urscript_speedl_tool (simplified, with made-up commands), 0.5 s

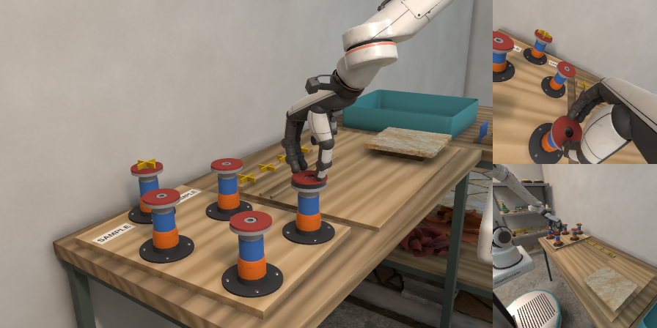R 118 362 970, -1 100 0, -52 -1 85, 44, tips 19 34 176, 34 97 178, 9 103 178, -15 61 80, -31 59 72. Base. Camera 1355, -1 34 94, 100 4 0

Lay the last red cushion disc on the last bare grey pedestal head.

speedl(in_tool([-0.006, 0.011, 0.006, 0.00, 0.00, 0.00]), a=5)
rq_move(200)
set_thumb([0.000, 0.000, 0.000])
set_index([0.000, 0.000, 0.000])
set_middle([0.000, 0.000, 0.000])
set_ring([0.000, 0.000, 0.000])
set_little([0.000, 0.000, 0.000])
set_base([0.000, 0.000, 0.000])
